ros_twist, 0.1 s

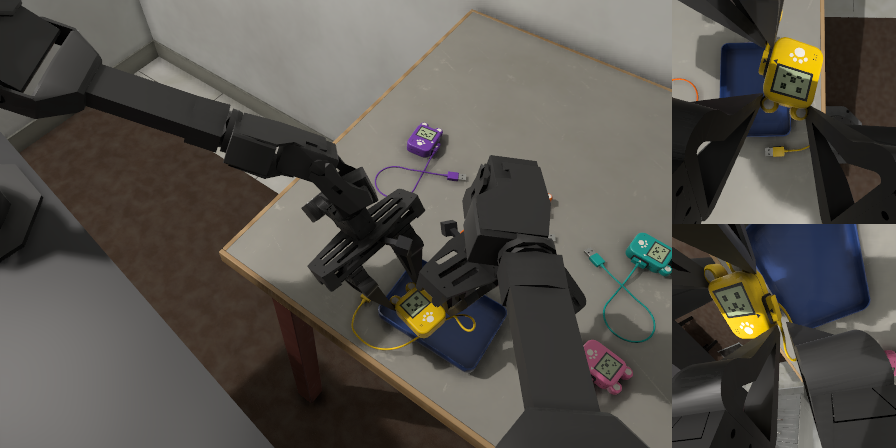R 435 -118 102, -22 -5 -98, 97 -12 -21, 8. L 410 -53 93, 8 -56 -82, -99 7 -15, 42. Camera 145 -232 703, 38 42 -83, 71 -70 -3

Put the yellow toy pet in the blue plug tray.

right_twist: {linear: {x: -0.009, y: -0.019, z: 0.026}, angular: {x: -0.02, y: 0.00, z: -0.01}}
right_gripper: {position: 0.008}
left_twist: {linear: {x: -0.003, y: -0.003, z: 0.000}, angular: {x: 0.00, y: 0.00, z: 0.00}}
left_gripper: {position: 0.032}
